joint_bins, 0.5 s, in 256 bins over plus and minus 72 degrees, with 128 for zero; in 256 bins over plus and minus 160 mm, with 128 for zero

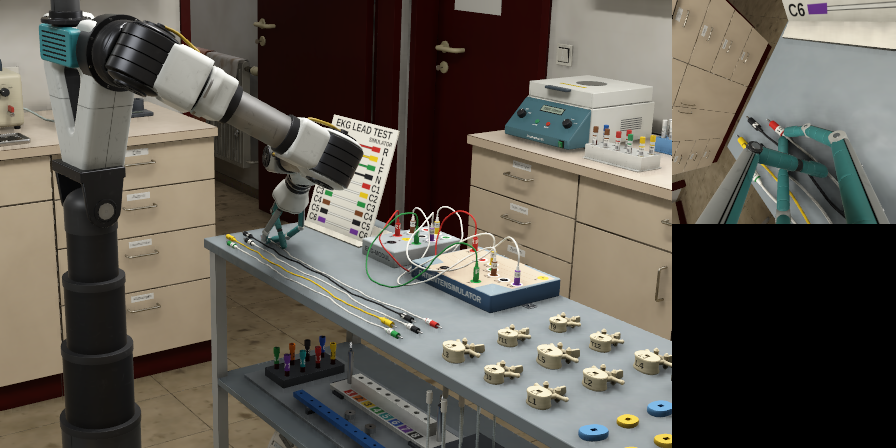R joints 58 24 -90 96 68 -43 167, 534 153 12, 6 61 -79, -9 -78 -61, 33, tips 0 53 154, 7 2 198, -7 3 198. Torso joints 489. Base. Camera -838 -1829 763, 60 75 -28, 79 -62 2

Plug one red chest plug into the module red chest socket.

150 131 127 136 153 102 104 25 128 128 128 128 128 128 128 128 128 128 128 128 128
